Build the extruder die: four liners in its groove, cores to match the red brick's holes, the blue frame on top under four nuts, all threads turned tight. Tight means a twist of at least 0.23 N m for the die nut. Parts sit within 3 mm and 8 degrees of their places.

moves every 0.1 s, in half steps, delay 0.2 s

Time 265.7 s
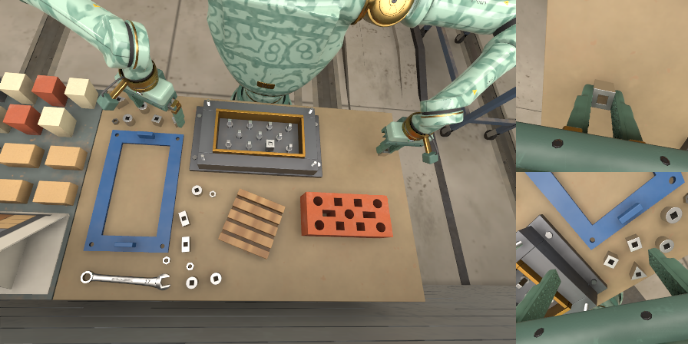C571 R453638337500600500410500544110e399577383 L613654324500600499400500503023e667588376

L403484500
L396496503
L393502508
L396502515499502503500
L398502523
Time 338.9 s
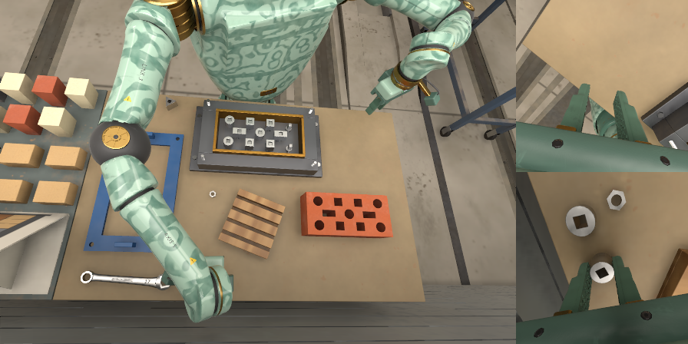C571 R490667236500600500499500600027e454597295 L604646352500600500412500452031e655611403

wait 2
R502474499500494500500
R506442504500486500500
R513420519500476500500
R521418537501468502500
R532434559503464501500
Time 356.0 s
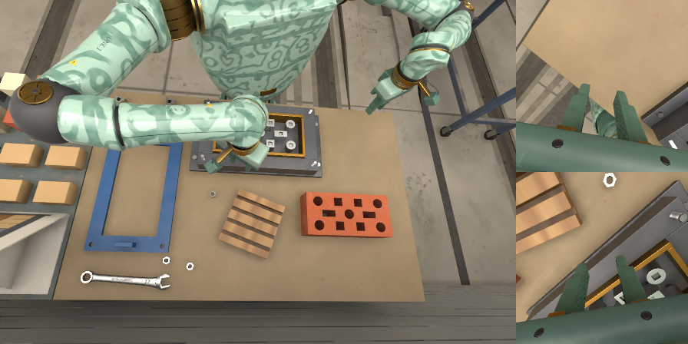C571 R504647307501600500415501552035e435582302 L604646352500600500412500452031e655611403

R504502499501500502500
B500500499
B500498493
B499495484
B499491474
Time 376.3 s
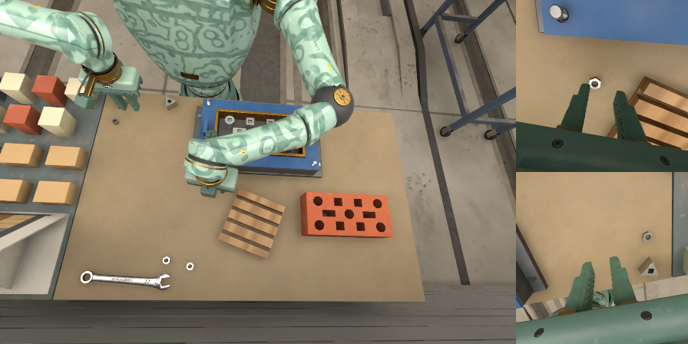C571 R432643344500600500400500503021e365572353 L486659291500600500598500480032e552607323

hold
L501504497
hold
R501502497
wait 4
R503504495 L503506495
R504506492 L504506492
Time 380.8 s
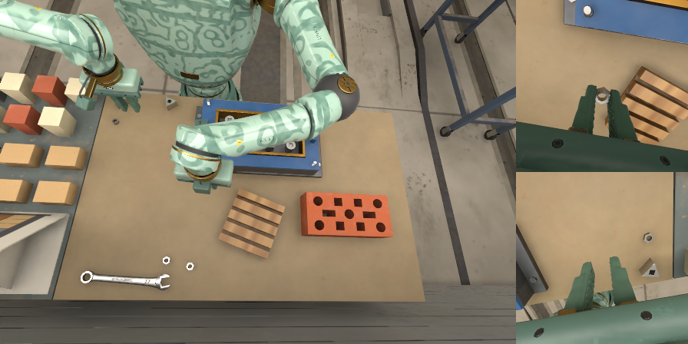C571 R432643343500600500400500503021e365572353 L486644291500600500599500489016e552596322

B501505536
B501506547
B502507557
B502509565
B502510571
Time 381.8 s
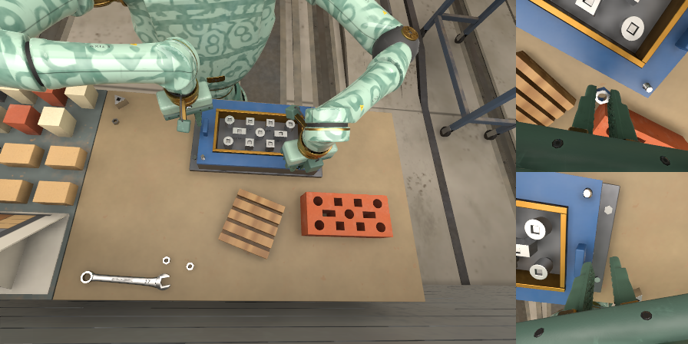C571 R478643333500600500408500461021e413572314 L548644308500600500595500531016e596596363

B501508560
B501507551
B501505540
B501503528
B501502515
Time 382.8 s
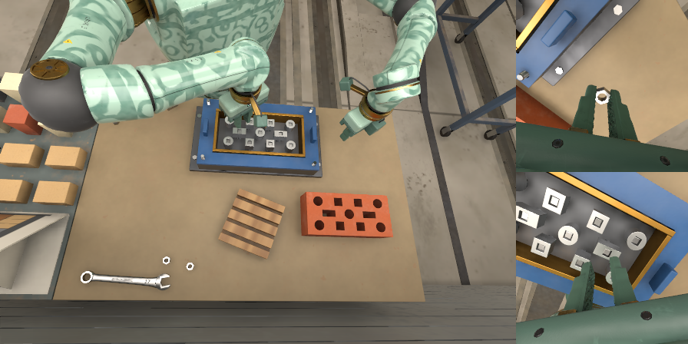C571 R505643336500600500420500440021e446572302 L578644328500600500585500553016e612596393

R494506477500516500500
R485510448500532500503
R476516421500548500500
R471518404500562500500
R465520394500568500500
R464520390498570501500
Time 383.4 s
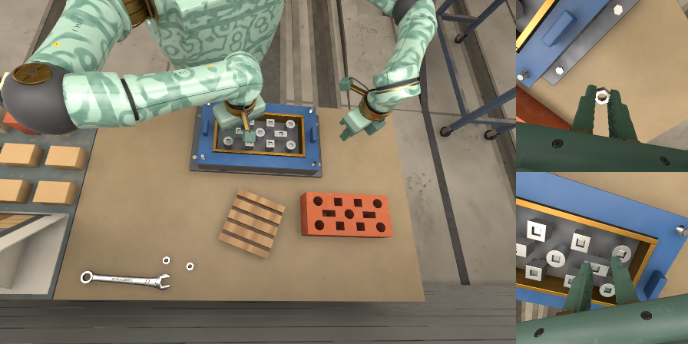C571 R500645323500600500406500465024e434576301 L578644328500600500585500553016e612596393

R464520390499570503500
R466520389501570502504
R466520389498572501500
R465520387498572501500
R464520390498570501500
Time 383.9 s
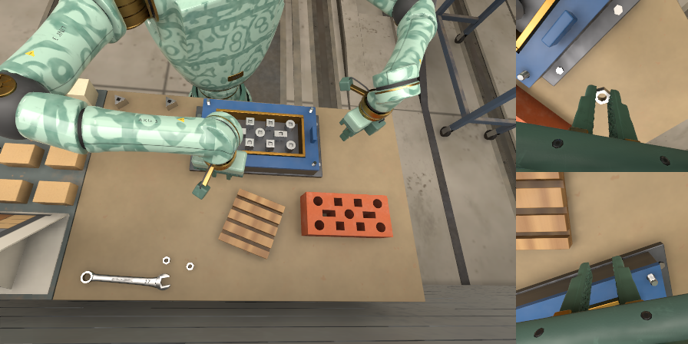C571 R490650294500600501404500529028e422581302 L578644328500600500585500553016e612596393

R464520390498570501503
R466520389498570501500
R468518389498570501500
R467518393498568501500
R469518401498564501500
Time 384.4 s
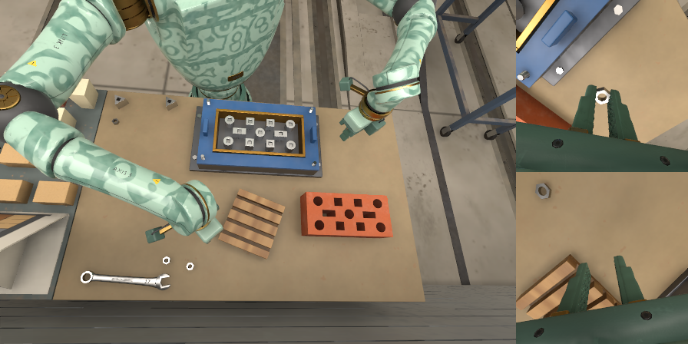C571 R480655264500600501443499582031e423586301 L578644328500600500585500553016e612596393

R478514419498552501500
R486510444498536501503
R494506470496518501500
hold
hold
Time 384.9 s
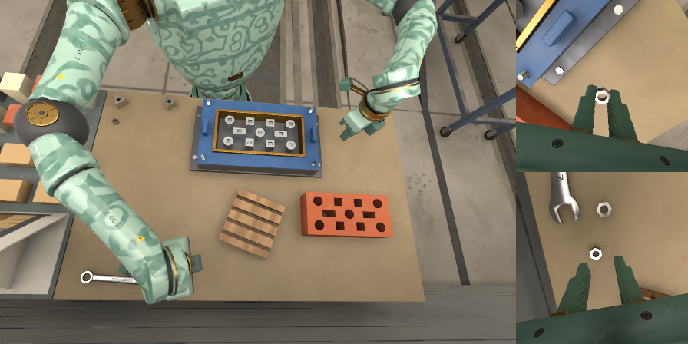C571 R472659244500600501487499599034e432591300 L578644328500600500585500553016e612596393

R506502498500500500500
hold
R504502499
hold
hold
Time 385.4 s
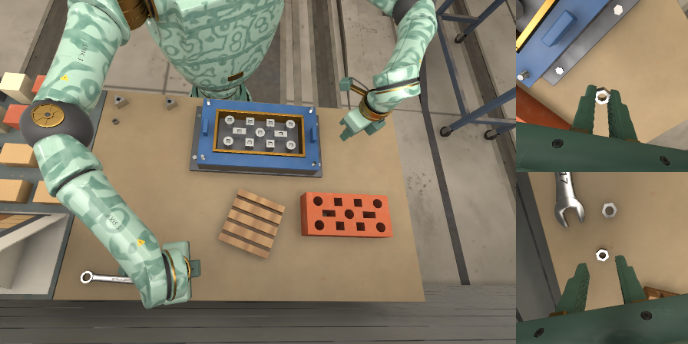C571 R473659243500600500488500599034e432591300 L578644328500600500585500553016e612596393

R504522499500498500500
R504542499500496500500
R502550499
R502542499
R504530499
R504518499
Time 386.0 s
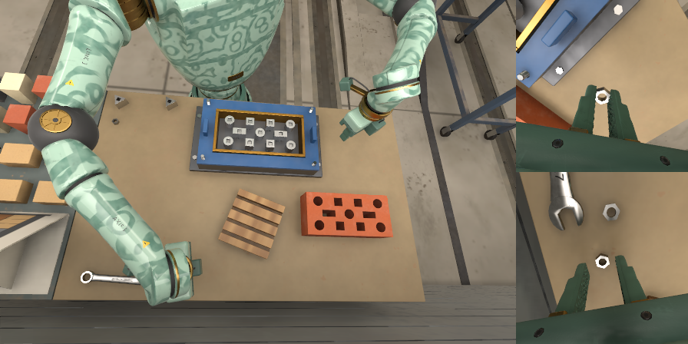C571 R472667243500600500486500599034e433595300 L578644328500600500585500553016e612597393

R504510499
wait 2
R502502499
hold
R502504499
R504506499
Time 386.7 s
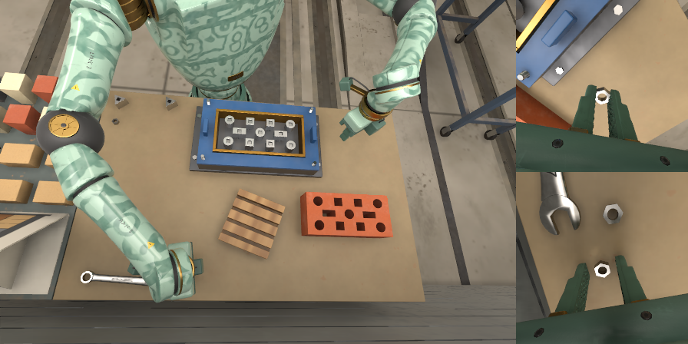C571 R473670243500600500486500599034e434597300 L578644328500600500585500553016e612596393

hold
hold
R502502499
R502500499500500500466
hold
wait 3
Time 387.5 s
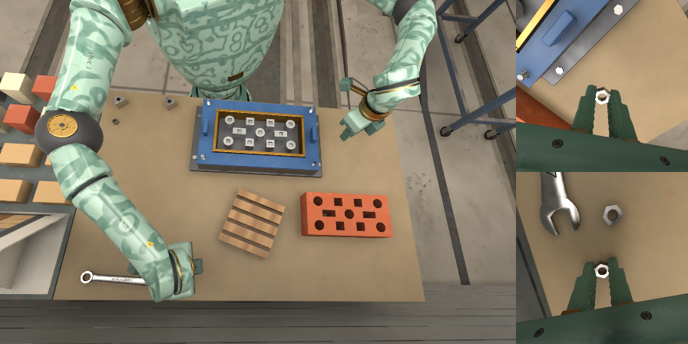C571 R473670243500600500486500599016e433597300 L578644328500600500585500553016e612596393

hold
R504476501500490500500 L489504518500492500500
R505450509502476499500 L473504540500484500500
R508444544502450499500 L459502560500476500500
R509452579500426500500 L452502571501472502500
R511462604500414500500 L449502576501470502500
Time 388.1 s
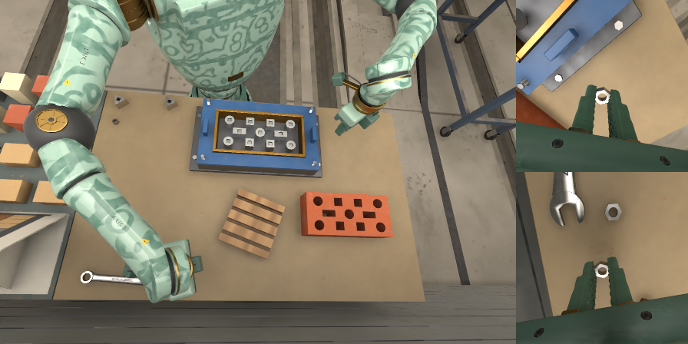C571 R473661247500600500467500594016e429591300 L573644335501600499579500561016e614594397

R515468615503410501500 L450502573503470501500
R516472621503408501500 L459504560503476503500e499482498
R516474621503408501500 L471504545501482502500e496488493
R516472621503410501500 L485504524501490502500
R516472619503410501500 L498502507
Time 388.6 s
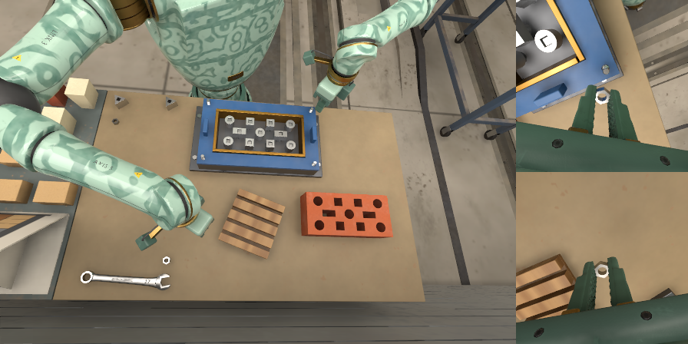C571 R476652278501600499408501538016e413583305 L560644353500600500562500578016e617590402

R517474616503412501500
R517474608503418501500e483476512
R512480589503434501500
R510486564503452501500
R509494533503474501500
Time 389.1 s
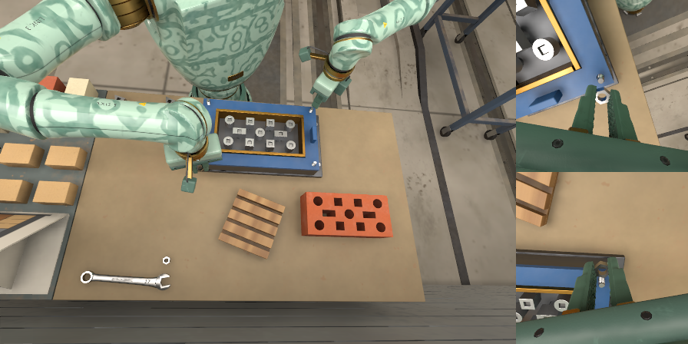C571 R479644307500600499407500464016e410576307 L560644354500600500561500579016e617590402

hold
R503502501502498499500
hold
hold
hold
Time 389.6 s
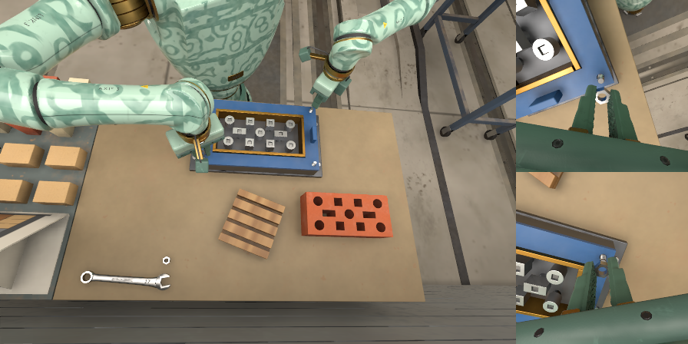C571 R480643311501600501412501453016e411576307 L560644354500600500561500579016e617590402

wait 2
R502518506 L497518499
R500532513499500503500 L494534500
R499530509 L496532499
R501520502 L500522500
R503514501 L502514499
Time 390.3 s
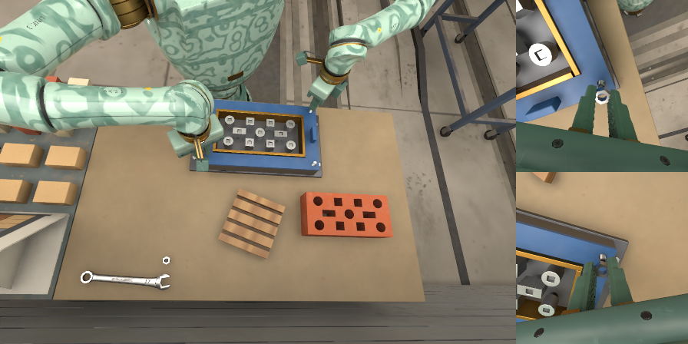C571 R479648313499600500412500453016e412578306 L559648354500600500561500579016e616593401

R504510499 L502512499
R504510499 L504510499
R504512499 L504512499
R504512499 L504512499
R504510499 L502512499
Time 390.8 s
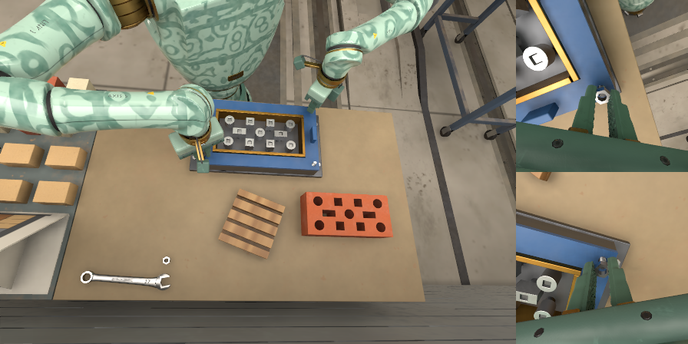C571 R479650313500600500412500453016e412579306 L558651354500600500561500579016e616595401

R502512499 L502512499
R502510499 L504512499
R504506499
R504504499
hold
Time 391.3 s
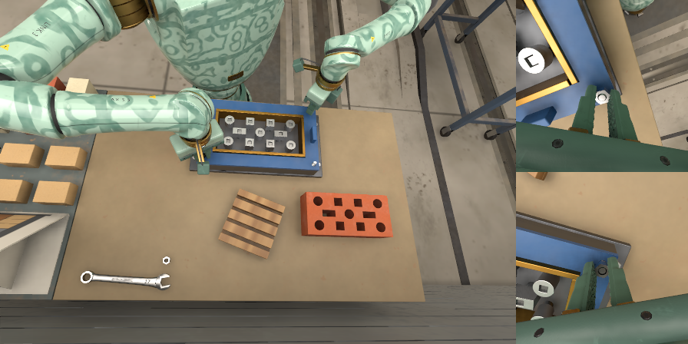C571 R479652313500600500412500453016e412580306 L558653354500600500561500579016e616596401

hold
R504502501
R504504501
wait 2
R502504499500542500500 L504506499500544500500
R502506499500584500500 L504506499500586500500e491524484
R503506501500600500500 L504506499500602500500
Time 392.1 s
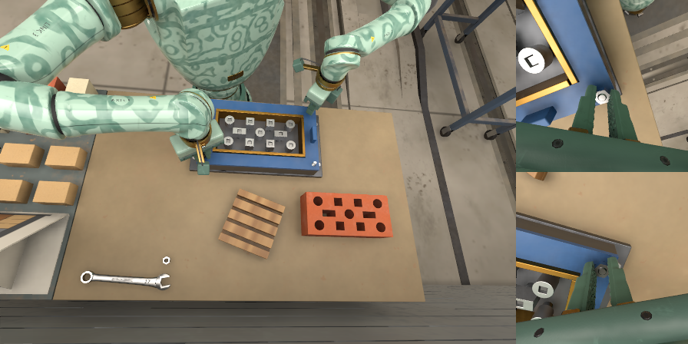C571 R479653313500600500410500457016e412581306 L558653354500600500564500577016e616597401

R503506501500600500500 L504506499500604500500
R504506501500600500500 L504506499500606500500
R504506501500602500500 L504506499500606500500e489528485
R504506501500602500500e480512509 L506506498499604498500
R504506501500602500500 L506506498499604498500
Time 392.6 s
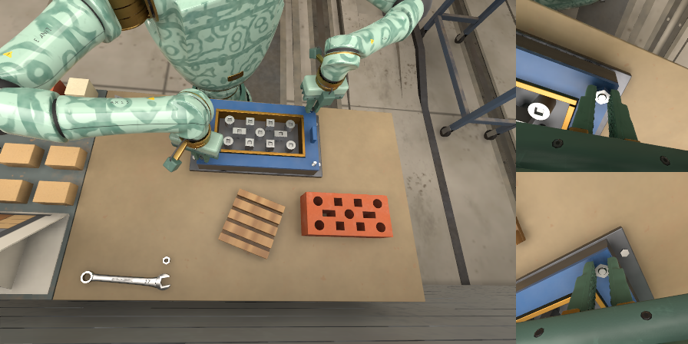C571 R479653313500600500411500546016e411585305 L558653354500600500600500492016e616605402

R504506501500602500500 L506506498499604498500
R504506501500600500500 L506506498499604498500e486528483
R506506500500600500500 L506506498499604498500
R506506500500602500500 L508506498499604498500
R506506500498602501500 L508506498499604498500e482530485
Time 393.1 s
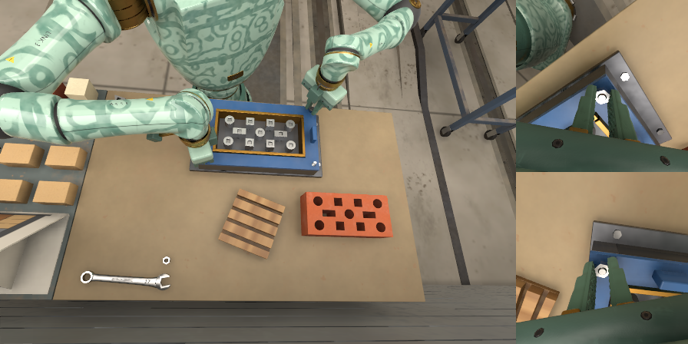C571 R478653314500600500484500599016e410589305 L558653354499600500549501413016e614613402

R506506498498602501500 L508506498499604498500
R506506498500602500500 L508506498499604498500
R506506498500602500500 L507506496499604498500
R506506498498602501500e480512509 L507506496499604498500e493500485
R506506498500602500500 L507506496497604499500e498490486
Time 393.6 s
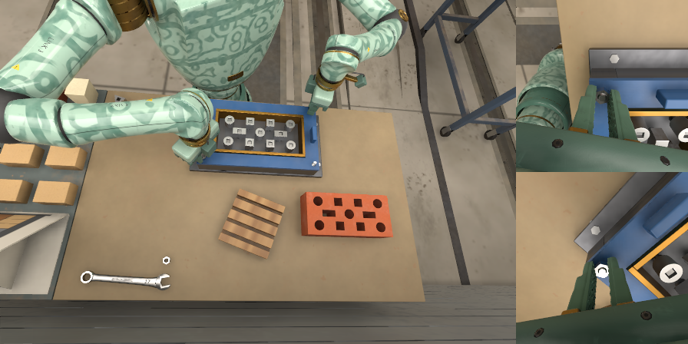C571 R479653314500600500571500570016e410593306 L558653354499600501456500410016e611621402

R505506496500600500500 L507506496499604498500e496492487
R505506496500600500500 L507506496499604498500e493496485
R505506496500602500500 L507506496497604499500e496494487
R505506496501602502500 L507506496499604498500e498492486
R505506496501602502500 L505506496499604498500e493496485
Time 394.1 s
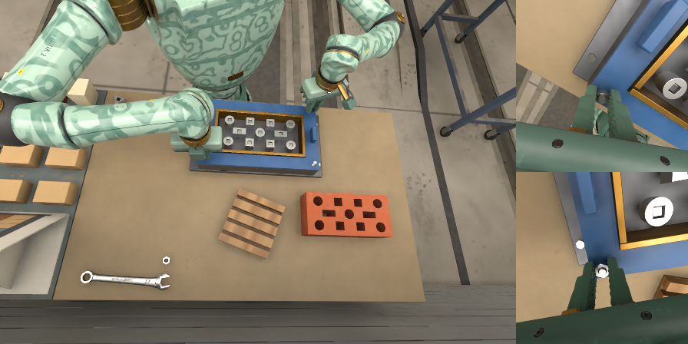C571 R479653314500600500599500484016e410597306 L558653354500600501401500487016e611620402

R503506497500602500500 L505506496500604500500e493498485
R503506497500602500500 L505506496500604500500e495494485
R501506497501602502500 L505506496499604498500e495492485
R501506497501600502500 L505506496499604498500e493498485
R501506497501594502500 L505506496500596500500
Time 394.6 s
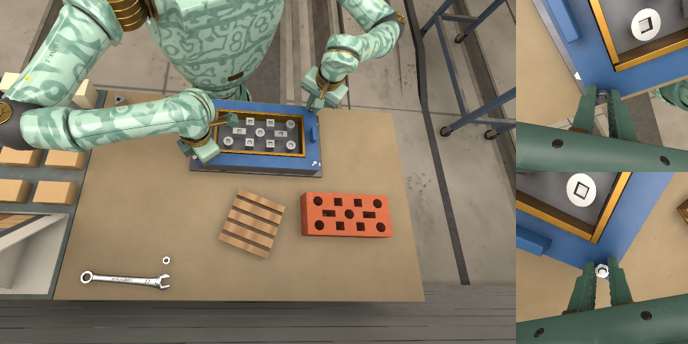C571 R479653314501600500545500410016e410602306 L558653354500600501433499575016e611621402

R501506497501560502500 L505506496500560500500
R501506497501522502500 L505506496497522499500
hold
L503506497500500500500
hold
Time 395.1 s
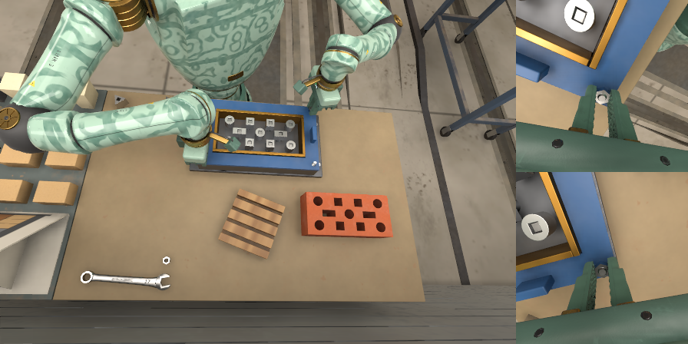C571 R479653314500600500492500400016e410604306 L558653354500600500483500599016e610623402

hold
R504502499500500500500 L504504499
hold
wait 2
R504502499500500500512 L504504499500500500512
hold
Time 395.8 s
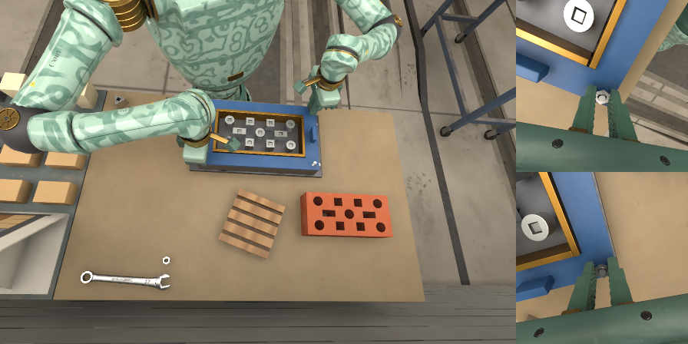C571 R479653314501600500492500400016e410604306 L558653354500600500483500599016e610623402

R504502499501498502500 L504504499500498500500
R502504499501464502500 L504504499500464500500
R502504499500422500500 L503504497500420500500
R502504499500400500500 L503504497498398501500
R502502499500394500500 L504504499499394503500e506466487
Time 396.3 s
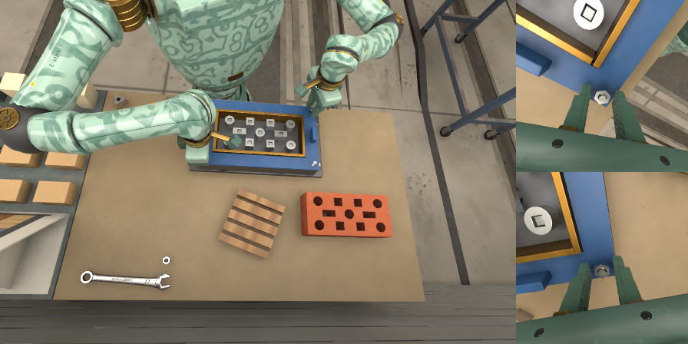C571 R479653314500600500520500402028e410603306 L558654354500600500456500590028e611620402

R504502499500392500500 L504502499499394503500
R504500499501392502500 L504502499501394502500
R502500499501394502500 L504502499501394502500
R502502499502394499500 L502502499501392502500e501466483
R504502499502394499500 L502502499500392500500
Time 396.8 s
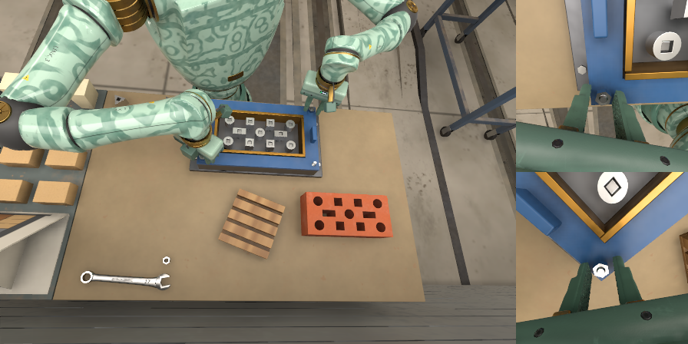C571 R479653314499600500593500465028e410598305 L558654354500600500401500511028e615611402

R504500499500394500500 L502502499500394500500
R504500499500392500500 L504502501500394500500
R504502499500392500500e480478509 L504502501499394503500
R504502499500394500500 L504502499499394503500
R504500499500394500500 L502502499501394502500e494470481
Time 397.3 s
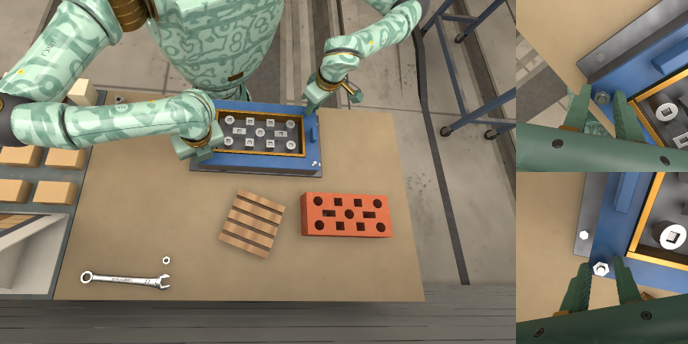C571 R479653314500600500580500560028e410593305 L559653354500600500438500422028e616602402

R502502499502394499500 L502502499501394502500
R502502499502392499500 L503502497500394500500
R504500499500392500500 L504502499500392500500
R504500499500394500500 L502502499501392502500
R504500499500394500500e484480509 L504502499501394502500
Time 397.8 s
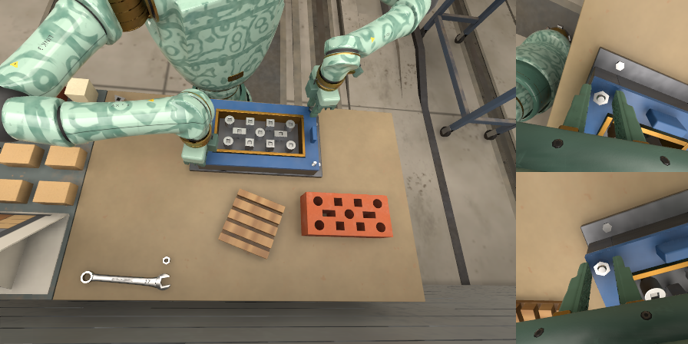C571 R479653314500600500492500600028e411589305 L558653354500600500533500406028e616594401

R504502499500394500500 L504502499501394502500
R504502499500394500500 L502502499501394502500
R502500499501392502500 L502502499500394500500e487470481
R502500499501392502500 L504500499500394500500
R504502499500394500500 L504502499501394502500
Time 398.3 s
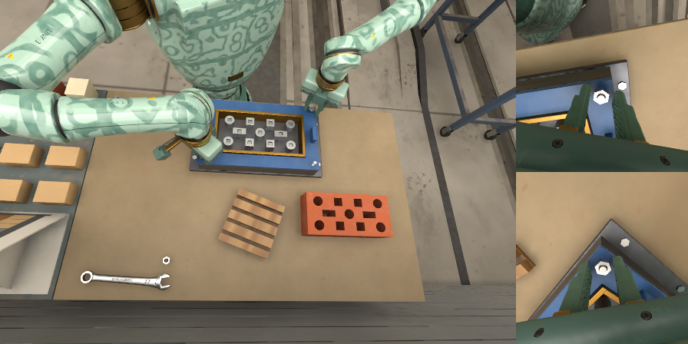C571 R479653314500600500411500546028e411584305 L558653354500600500597500477028e616587400

R504502499500394500500 L502502499501392502500
R504500499500396500500 L502502499500396500500
R504500499501430502500 L502502499500430500500
R504502499501472502500 L504502499501472502500
L504502499
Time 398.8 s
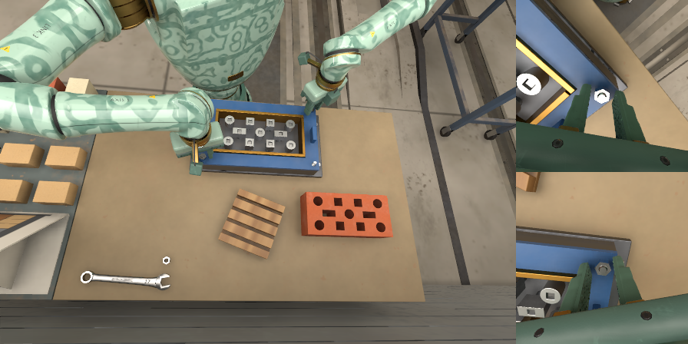C571 R479652314500600500409500460028e412580306 L558653354500600500578499562028e614580399

R504502499500500500484 L504502499498500501484
L502502499
hold
hold
R504502501500504500494 L502502499500504500500
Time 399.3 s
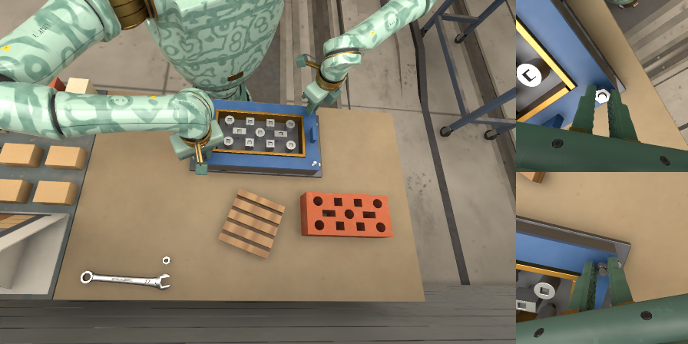C571 R479653313500600500410500457017e412580306 L558653354500600500577500564016e615580400

R504502501500536500500 L502502499500536500494
R504502501500578500500 L502502499500578500500
R504502501500602500500 L504502501500602500500
R504502501500608500500 L504502501502608499500e498528488
R506502500500608500500e477514507 L504502501502608499500
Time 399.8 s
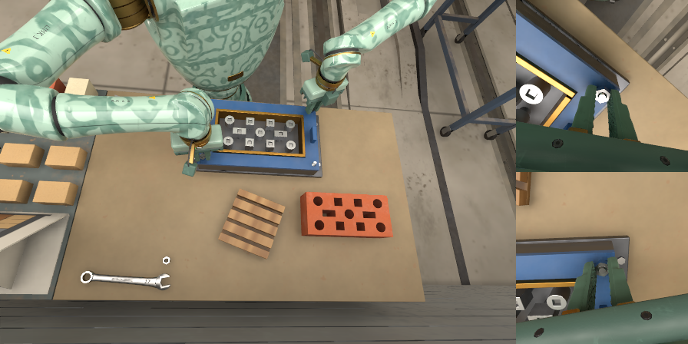C571 R479653313499600500400499504016e412583305 L558653354500600500598500521016e615583400

R506502500500608500500 L504502501500606500500
R506502500499610498500 L504502501500606500500
R506502500499610498500 L506502500502606499500
R506502500500608500500 L506502500500608500500
R508502499498608501500 L506502500499608498500
